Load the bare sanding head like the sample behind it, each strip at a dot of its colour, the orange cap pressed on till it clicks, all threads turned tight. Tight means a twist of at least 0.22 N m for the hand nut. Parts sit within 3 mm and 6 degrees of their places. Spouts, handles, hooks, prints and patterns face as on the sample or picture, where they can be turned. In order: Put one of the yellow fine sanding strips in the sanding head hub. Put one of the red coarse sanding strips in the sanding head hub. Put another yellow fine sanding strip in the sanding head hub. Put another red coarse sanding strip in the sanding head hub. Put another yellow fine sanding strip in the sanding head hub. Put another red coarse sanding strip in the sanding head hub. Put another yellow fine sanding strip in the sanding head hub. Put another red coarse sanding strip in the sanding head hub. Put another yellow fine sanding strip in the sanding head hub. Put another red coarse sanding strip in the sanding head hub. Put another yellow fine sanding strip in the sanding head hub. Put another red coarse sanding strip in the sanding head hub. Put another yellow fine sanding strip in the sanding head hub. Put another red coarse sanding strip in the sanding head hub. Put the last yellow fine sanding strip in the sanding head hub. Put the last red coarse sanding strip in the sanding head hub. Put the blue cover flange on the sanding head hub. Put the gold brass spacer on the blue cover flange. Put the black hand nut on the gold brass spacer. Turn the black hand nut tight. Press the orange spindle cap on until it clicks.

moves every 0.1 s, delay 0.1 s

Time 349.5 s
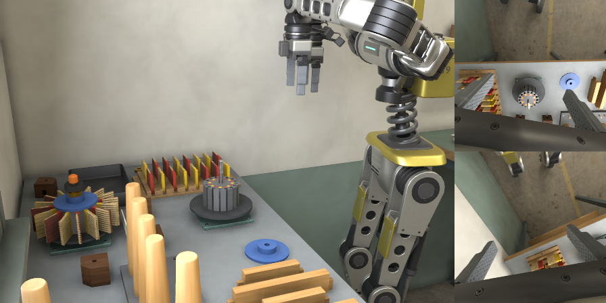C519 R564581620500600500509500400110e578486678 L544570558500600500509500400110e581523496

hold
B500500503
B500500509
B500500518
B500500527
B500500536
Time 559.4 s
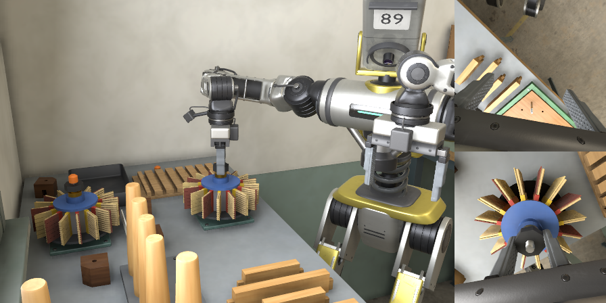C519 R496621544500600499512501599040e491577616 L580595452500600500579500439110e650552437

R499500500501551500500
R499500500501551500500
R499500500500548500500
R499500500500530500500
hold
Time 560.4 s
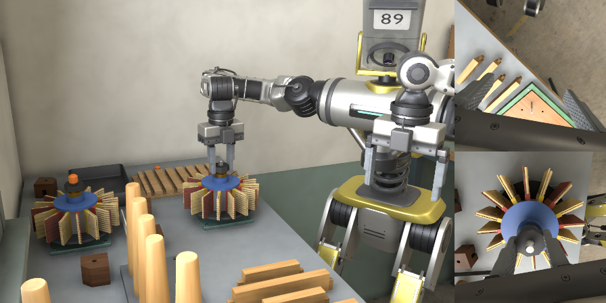C519 R496621544500600500588501547041e490577615 L580595452500600500579500439110e650552437

hold
hold
R500500500500497500500
R500500500500478500500
R500500500501459500500
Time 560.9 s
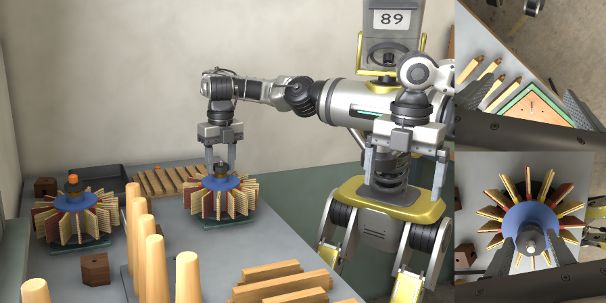C519 R496621544500600500585501553052e490577615 L580595452500600500579500439110e650552437

R500500500501451500500
R500500500500449500500
R500500501500448499500
R500500501500448500500
R500500500500449500500
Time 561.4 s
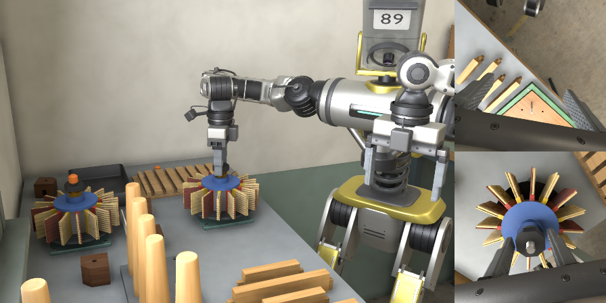C519 R496621544500600500506500600052e490578615 L580595452500600500579500439110e650552437

R500500500500449500500
R500500500500449500500
R500500500500449500500
R500500500500448500500
R500500500500448499500
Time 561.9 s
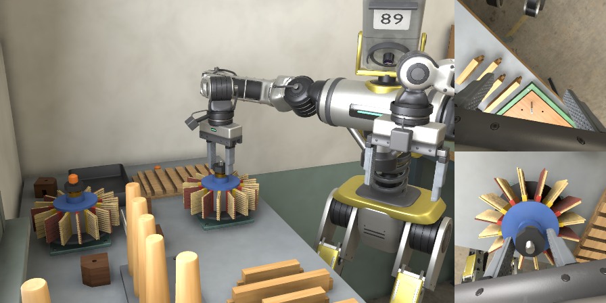C519 R496621544500600500421500561052e490578615 L580595452500600500579500439110e650552437

R500500500500449499500
R500500500500449500500
R500500500500449500500
R500500500500449500500
R500500500499448500500
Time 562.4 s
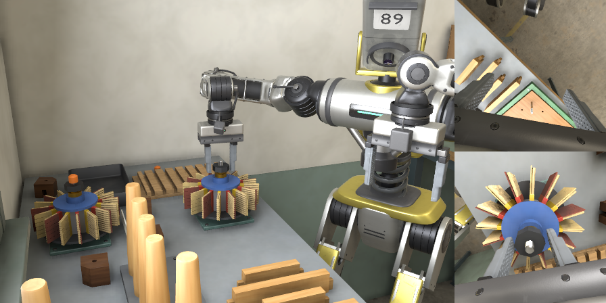C519 R496621544500600500405500468052e490578615 L580595452500600500579500439110e650552437

R500500500500448500500
R500500500500449500500
R500500499500449499500
R500500500500449500500
R500500500500449500500
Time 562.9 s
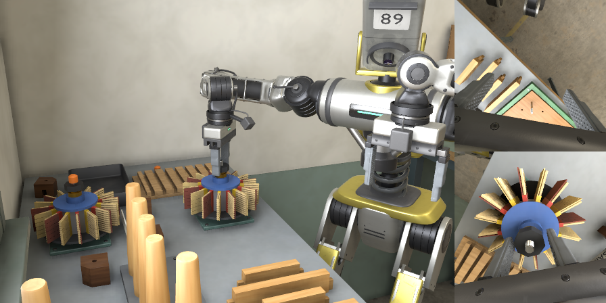C519 R496621544500600500474500403052e490578615 L580595452500600500579500439110e650552437

R500500501500448500500
R500500500500452500500
R500500500500471500500
R500500500500490500500
hold
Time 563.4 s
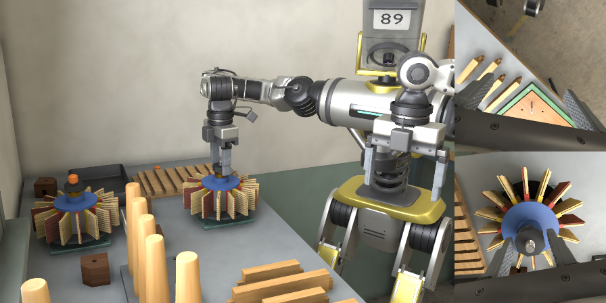C519 R496621544500600500547500412052e490578615 L580595452500600500579500439110e650552437

hold
R500500500500500500460
R500500500500500500460
R500500500500500500460
R500500500500500500490
R500500500500504500490
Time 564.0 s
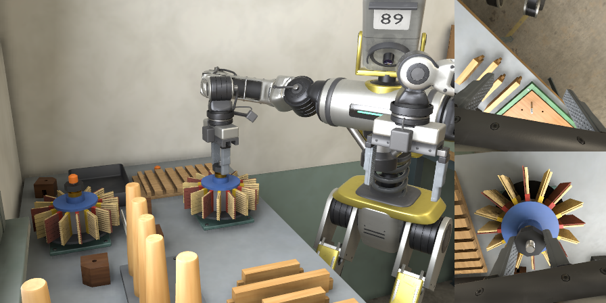C519 R496621544500600500548500412040e490577615 L580595452500600500579500439110e650552437

R500500500500522500490
R500500500500542500500
R500500500500551500500
R500500500500552500500
R500500500500552500500
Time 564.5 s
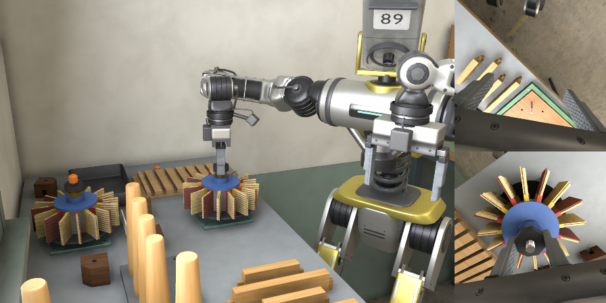C519 R496621544500600500496500400040e490577615 L580595452500600500579500439110e650552437

R500500500500553500500
R500500500500553500500
R500500499500552500500
R500500499500552500500
R500500499500553500500
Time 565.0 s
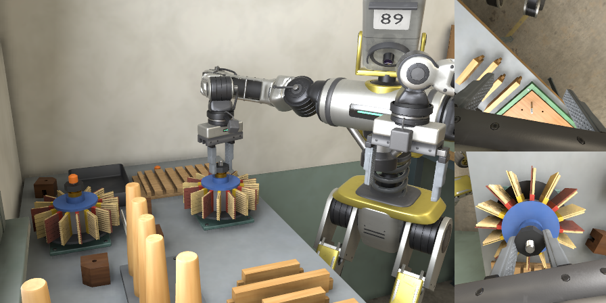C519 R496621544500600500414500449040e490577616 L580595452500600500579500439110e650552437

R500500499500553500500
R499500499500552500500
R499500499500552500500
R499500499500553500500
R499500499500553500500
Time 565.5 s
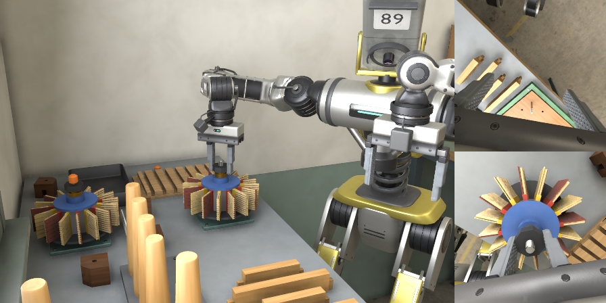C519 R496621544500600500411500545040e491577616 L580595452500600500579500439110e650552437

R499500499500553500500
R499500499500553500500
R499500499500552500500
R499500499500552500500
R498500500500549500500
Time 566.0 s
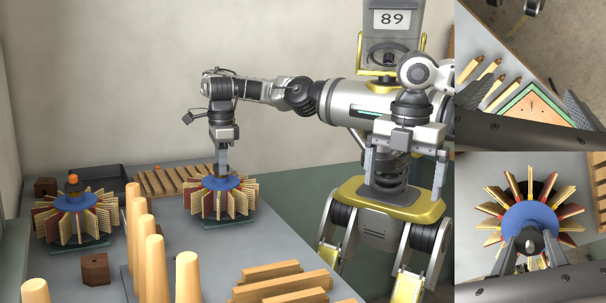C519 R496621544500600500490500599040e490577615 L580595452500600500579500439110e650552437

R498500500500531500500
hold
R499500500
hold
R499500500500504500512
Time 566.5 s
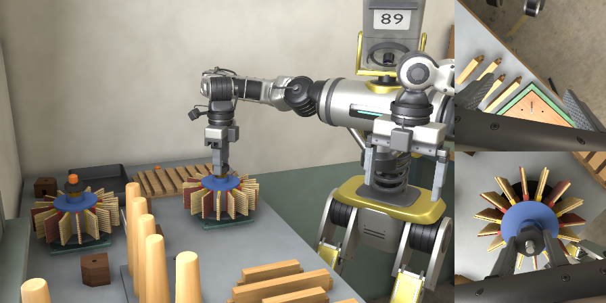C519 R496621544500600500533500594040e490577615 L580595452500600500579500439110e650552437

hold
hold
R500500500500501500500
R500498500
R500488500
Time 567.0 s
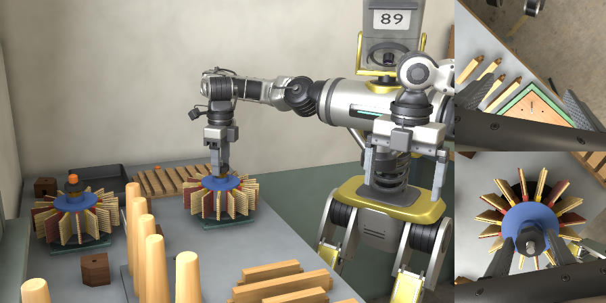C519 R496621544500600500536500593052e490577615 L580595452500600500579500439110e650552437

R500477501
R497475505500497500500
R492479512500493500500
R485486522501488500500e523460527
R481493530500484500500e536453534
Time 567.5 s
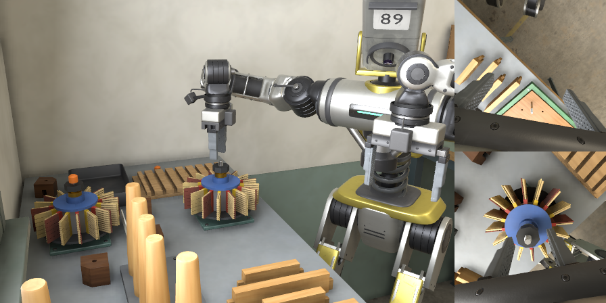C519 R493611548500600500529500596052e491575617 L580595452500600500579500439110e650552437

R476498536500480500497e542456532
R471504544500475500500e542468527
R468509549500472500500e537482522
R467512550500472500500
R467515550500472501497
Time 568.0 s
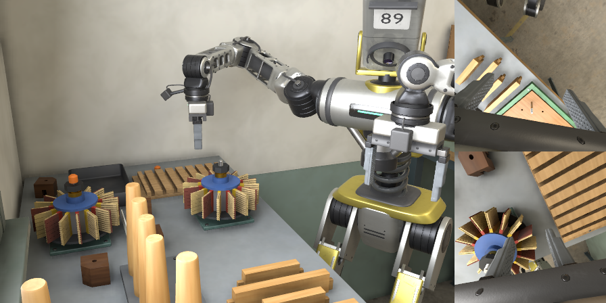C519 R478612571500600499486501599049e512555633 L580595452500600500579500439110e650551437

R467517549500472501500
R468518549501472500500
R468519548501472501500
R468521547501473501495
R469522547501473500500e493512500
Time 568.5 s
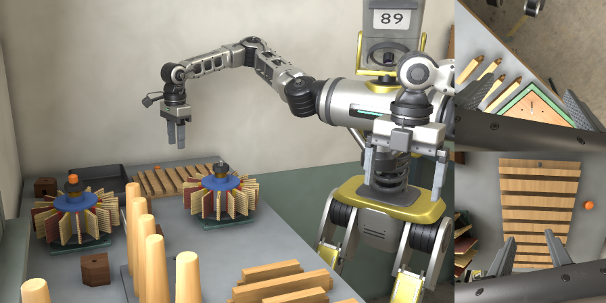C519 R460622598500600499439501579041e520555637 L580595452500600500579500439110e650551437

R468523546500473500500e489517499
R469525545500473501500
R472526541501475501496
R476525533501480500500
R483523522501486500500
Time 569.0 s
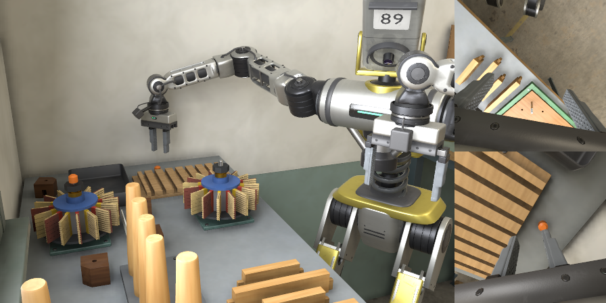C519 R443635623500600499409500542037e514563636 L580595452500600500579500439110e650552437

R491520510500492500500
R497514502
R499507499
hold
hold
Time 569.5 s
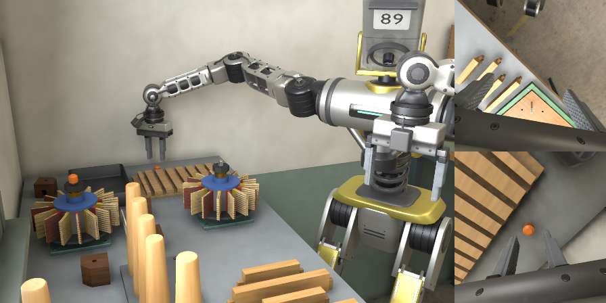C519 R440643627500600499406501533037e509567633 L580595452500600500579500439110e650552437

hold
hold
hold
R500500499
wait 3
R502507500501495500500
R503515500501490500500
R501519500500493500500
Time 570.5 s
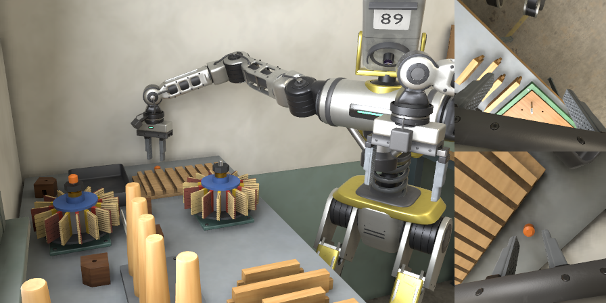C519 R440644627500600500405500530037e508567633 L580595452500600500579500439110e650552437

R500519500500497500500
R500515500
R500509500
R500504500
R500501500500500500463
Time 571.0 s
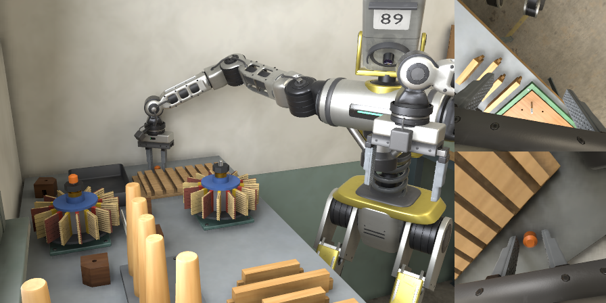C519 R440653627500600500403500523037e506569632 L580595452500600500579500439110e650552437

hold
R500500500
hold
R501498500
R501487499
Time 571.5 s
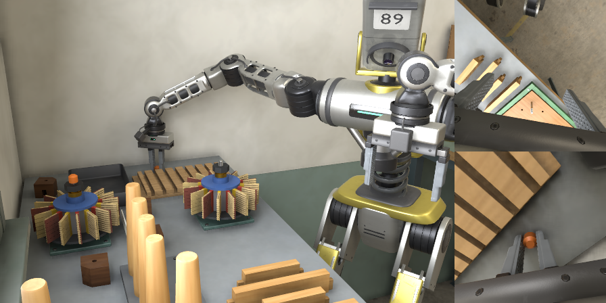C519 R440653627500600500403500523020e506569632 L580595452500600500579500439110e650552437

R503474496
R510464485e517490510
R518459473
R523461464
R527466458
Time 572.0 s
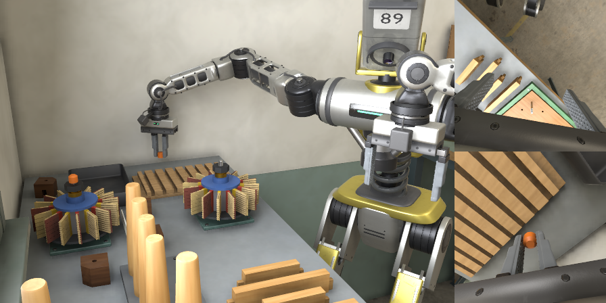C519 R446636618500600501403500523020e513564636 L580595452500600500579500439110e650551437

R530470455
R531473453499499500500e510493503
R532476452e506497502
R532478451e499499499
R532481450e492500496
